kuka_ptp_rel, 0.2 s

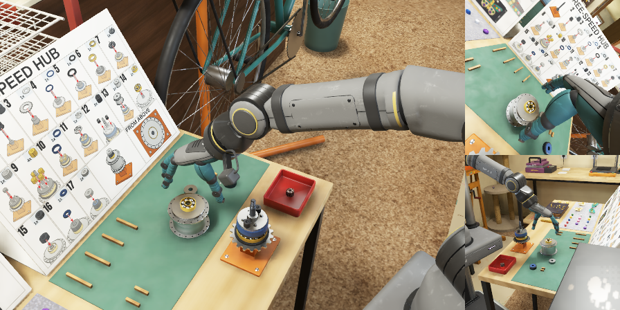R joints -67 7 -48 111 13 29 -11, 477 178 105, -1 0 -100, 93 38 -1, 81, tips 12 -11 103, 20 89 104, 5 90 105. Torso joints 440. Camera 14 538 722, 53 -51 -68, -69 -72 1

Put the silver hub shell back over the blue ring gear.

PTP_REL {A1 1.66, A2 2.01, A3 1.20, A4 -0.33, A5 3.49, A6 -0.93, A7 -2.80}
